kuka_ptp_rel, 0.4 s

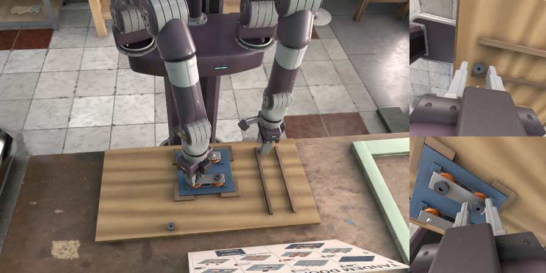R joints -22 39 34 82 0 26 -21, 439 -33 64, 0 0 -100, 68 -73 0, 28. L joints 3 24 47 108 7 2 82, 327 200 48, -1 0 -100, 100 2 -1, 36. Torso joints 775. Base. Camera 938 -75 899, -61 8 -79, 10 100 3

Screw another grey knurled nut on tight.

R: PTP_REL {A1 -0.19, A2 0.26, A3 -0.10, A4 -0.25, A5 -0.29, A6 0.26, A7 -49.76}
